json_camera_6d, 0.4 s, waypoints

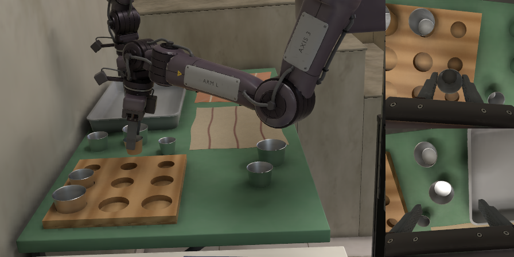R -162 -90 1454, 8 93 36, 7 -36 93, 110. L -142 27 1249, -13 92 37, 6 -36 93, 46. Base. Camera 556, -8 -93 -36
{"right": {"position": [-0.162, -0.090, 1.454], "rotation": [-0.994, 0.051, 0.095, 0.070, -0.362, 0.929], "gripper": 0.110}, "left": {"position": [-0.142, 0.027, 1.249], "rotation": [-0.989, -0.146, 0.003, 0.056, -0.364, 0.930], "gripper": 0.046}, "base": [0.000, 0.000, 0.000]}

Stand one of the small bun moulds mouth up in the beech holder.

{"right": {"position": [-0.162, -0.090, 1.454], "rotation": [-0.994, 0.050, 0.094, 0.070, -0.363, 0.929], "gripper": 0.110}, "left": {"position": [-0.162, 0.047, 1.273], "rotation": [-0.989, -0.150, 0.001, 0.057, -0.367, 0.929], "gripper": 0.043}, "base": [0.000, 0.000, 0.000]}
